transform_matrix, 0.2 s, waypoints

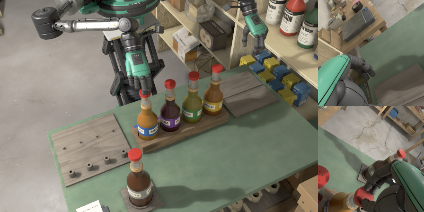R 584 -160 292, 1 0 -100, 99 -14 1, 13, tips 15 33 124, 23 61 125, 7 61 125, -10 40 66, -21 39 59. L 518 342 258, 0 -1 -100, -100 -7 0, 53, tips 15 -13 124, 24 -80 126, 7 -81 125, -10 -40 66, -22 -40 59. Base. Camera 1367 -437 1043, -65 27 -71, 41 91 -3
right matrix: 0.141 0.990 0.009 0.584 0.990 -0.141 -0.003 -0.160 -0.002 0.009 -1.000 0.292; gripper: 0.013; thumb: 0.015 0.033 0.124; index: 0.023 0.061 0.125; middle: 0.007 0.061 0.125; ring: -0.010 0.040 0.066; little: -0.021 0.039 0.059
left matrix: 0.068 -0.998 0.004 0.518 -0.998 -0.068 -0.010 0.342 0.010 -0.003 -1.000 0.258; gripper: 0.053; thumb: 0.015 -0.013 0.124; index: 0.024 -0.080 0.126; middle: 0.007 -0.081 0.125; ring: -0.010 -0.040 0.066; little: -0.022 -0.040 0.059
base: 0.000 0.000 0.000

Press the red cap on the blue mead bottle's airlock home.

right matrix: 0.141 0.990 -0.007 0.585 0.990 -0.141 -0.009 -0.162 -0.010 -0.006 -1.000 0.275; index: 0.024 0.062 0.126; middle: 0.006 0.061 0.125
left matrix: 0.068 -0.998 0.001 0.521 -0.998 -0.068 -0.009 0.342 0.009 0.000 -1.000 0.257; index: 0.024 -0.081 0.126
